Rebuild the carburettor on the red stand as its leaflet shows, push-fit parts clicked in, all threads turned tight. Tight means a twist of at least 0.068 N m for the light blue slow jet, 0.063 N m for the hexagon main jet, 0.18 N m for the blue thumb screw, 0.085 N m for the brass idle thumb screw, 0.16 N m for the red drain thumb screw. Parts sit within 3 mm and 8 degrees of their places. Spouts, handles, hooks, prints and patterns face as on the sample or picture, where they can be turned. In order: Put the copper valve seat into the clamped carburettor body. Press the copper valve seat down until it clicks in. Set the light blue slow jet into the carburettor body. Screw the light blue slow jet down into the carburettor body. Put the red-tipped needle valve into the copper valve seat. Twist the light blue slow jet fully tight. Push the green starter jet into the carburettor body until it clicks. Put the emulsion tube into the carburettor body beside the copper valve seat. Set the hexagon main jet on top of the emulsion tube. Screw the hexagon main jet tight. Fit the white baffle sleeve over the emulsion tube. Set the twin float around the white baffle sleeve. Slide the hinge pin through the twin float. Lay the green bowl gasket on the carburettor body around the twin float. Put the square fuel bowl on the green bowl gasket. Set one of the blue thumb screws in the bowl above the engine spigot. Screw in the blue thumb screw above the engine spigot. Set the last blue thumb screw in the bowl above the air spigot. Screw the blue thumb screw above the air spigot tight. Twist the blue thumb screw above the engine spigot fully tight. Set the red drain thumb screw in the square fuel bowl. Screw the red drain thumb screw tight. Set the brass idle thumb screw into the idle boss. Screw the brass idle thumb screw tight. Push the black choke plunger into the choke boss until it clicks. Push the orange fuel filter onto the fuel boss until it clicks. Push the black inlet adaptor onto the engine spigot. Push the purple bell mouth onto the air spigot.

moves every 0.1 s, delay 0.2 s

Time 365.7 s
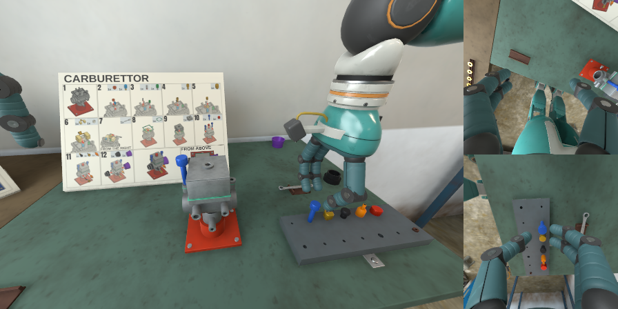C529 R537548301500600500484500599028t500477646i512522647m488522647e609477283 L430518283500600500587500549095t500556646i512445647m488444647e372457235 E491529

hold
R501508500
R502515500
R502516500
R500512500
R500509500
R500505500
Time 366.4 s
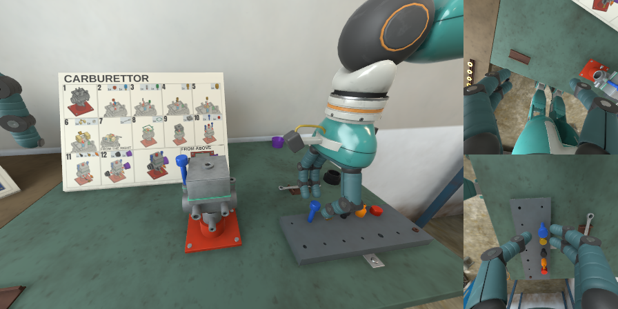C529 R537553301500600499484501599028t500477646i512522647m488522647e609479282 L430518283500600500587500549095t500556646i512445647m488444647e372457235 E491529

R500503500
hold
hold
hold
Rt500506500i500495500m500495500
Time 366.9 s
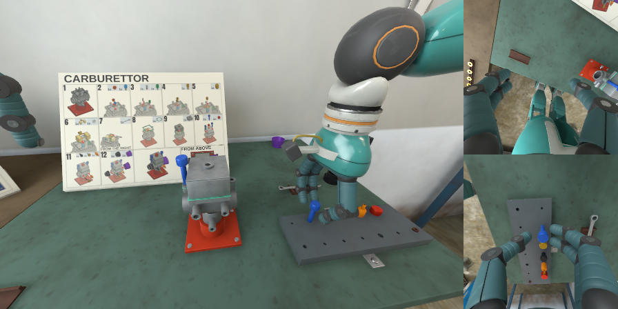C529 R537556301500600500484500599028t500477646i512522647m488522647e608481282 L430518283500600500587500549095t500556646i512445647m488444647e372457235 E491529

hold
Rt500506500i500495500m500495500
Rt500506500i500495500m500495500
Rt500506500i500495500m500495500
Rt500506500i500495500m500495500
Rt500506500i500495500m500494500
